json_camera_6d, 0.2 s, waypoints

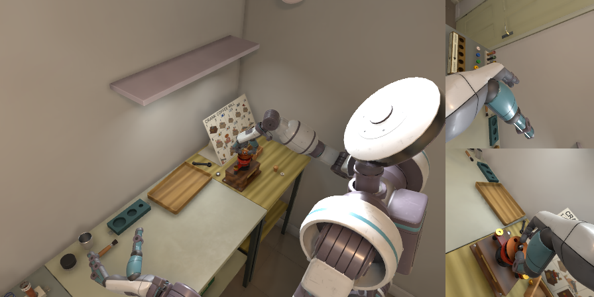R 118 26 1610, -1 74 67, -99 -10 10, 14, tips 23 33 134, 26 80 136, 8 55 78. L -298 273 834, -40 -67 63, 88 -46 6, 119, tips 21 14 152, 30 -130 154, 6 -130 154. Base. Camera 2001, 4 -78 -63
{"right": {"position": [0.118, 0.026, 1.610], "rotation": [-0.144, 0.663, -0.735, -0.990, -0.103, 0.100], "gripper": 0.014, "thumb": [0.023, 0.033, 0.134], "index": [0.026, 0.080, 0.136], "middle": [0.008, 0.055, 0.078]}, "left": {"position": [-0.298, 0.273, 0.834], "rotation": [-0.248, -0.579, -0.777, 0.884, -0.464, 0.064], "gripper": 0.119, "thumb": [0.021, 0.014, 0.152], "index": [0.030, -0.130, 0.154], "middle": [0.006, -0.130, 0.154]}, "base": [0.000, 0.000, 0.000]}

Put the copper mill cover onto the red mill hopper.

{"right": {"position": [0.118, 0.031, 1.613], "rotation": [-0.144, 0.663, -0.735, -0.990, -0.104, 0.100], "gripper": 0.000, "thumb": [0.024, 0.042, 0.130], "index": [0.027, 0.071, 0.132], "middle": [0.008, 0.055, 0.078]}, "left": {"position": [-0.297, 0.273, 0.834], "rotation": [-0.248, -0.579, -0.777, 0.884, -0.464, 0.064], "gripper": 0.119, "thumb": [0.021, 0.013, 0.152], "index": [0.030, -0.130, 0.154], "middle": [0.006, -0.130, 0.154]}, "base": [0.000, 0.000, 0.000]}
